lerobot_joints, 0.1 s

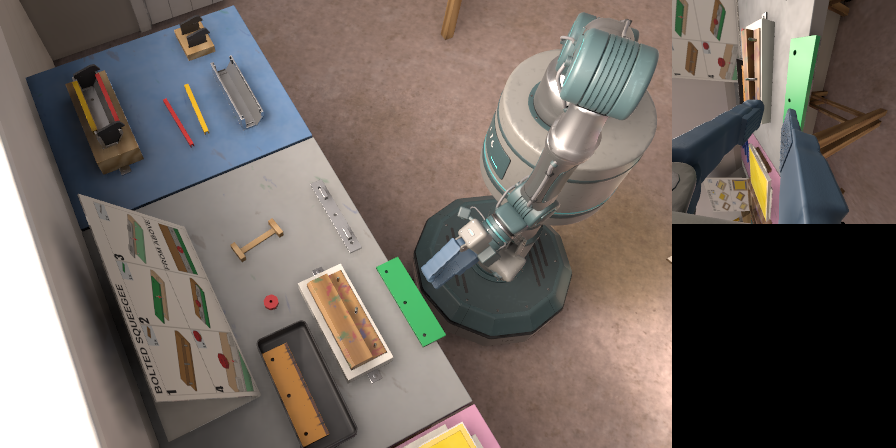R joints -58 45 142 32 -63 -72, 386 345 913, 77 33 -55, -58 0 -81, 26. Torso joints 244. Base. Camera 665 822 2111, -7 -46 -88, -99 12 1
{"j1.pos": -57.6, "j2.pos": 45.3, "j3.pos": 142.0, "j4.pos": 31.7, "j5.pos": -62.9, "j6.pos": -71.7, "grip.pos": 29, "t1.pos": 243.7, "forward.pos": 0.0, "left.pos": 0.0, "turn_left.pos": 0.0}

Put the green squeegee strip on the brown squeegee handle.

{"j1.pos": -62.8, "j2.pos": 58.5, "j3.pos": 139.2, "j4.pos": 39.5, "j5.pos": -85.2, "j6.pos": -72.3, "grip.pos": 29, "t1.pos": 243.6, "forward.pos": 0.0, "left.pos": 0.0, "turn_left.pos": 0.0}
